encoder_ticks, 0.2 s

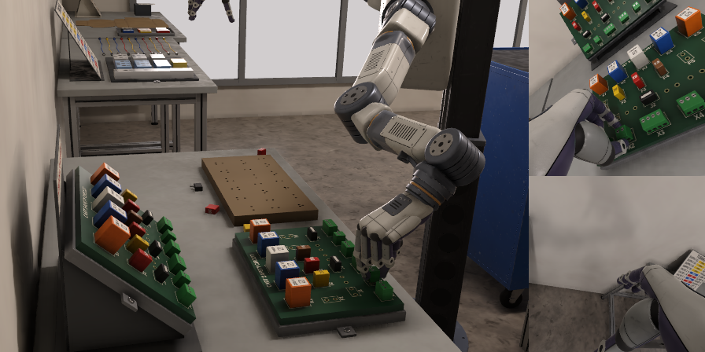R joints 114 27 -97 92 -102 78 -112, 614 -64 327, 0 0 -100, 100 0 0, 96, tips 15 -12 123, 21 106 124, 4 106 125, -13 107 122, -28 104 102. L joints 33 58 117 56 -14 -93 -86, 112 852 50, 4 2 -100, -86 -51 -4, 4, tips 15 -34 124, 15 -62 125, 6 -45 63, -10 -43 56, -22 -42 51. Torso joints 727. Base. Camera 149 1815 554, 14 -93 -35, -99 -17 4
3344,2351,944,3098,882,2933,771,96,15,-12,123,21,106,124,4,106,125,-13,107,122,-28,104,102,2418,2704,3379,2690,1889,992,1066,4,15,-34,124,15,-62,125,6,-45,63,-10,-43,56,-22,-42,51,727,0,0,2048

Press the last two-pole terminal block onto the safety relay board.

3344,2352,944,3098,882,2933,771,96,15,-12,123,21,106,124,4,106,125,-13,107,122,-28,104,102,2417,2703,3381,2688,1889,994,1065,0,16,-48,120,17,-48,121,6,-45,63,-10,-43,56,-22,-42,51,727,0,0,2048
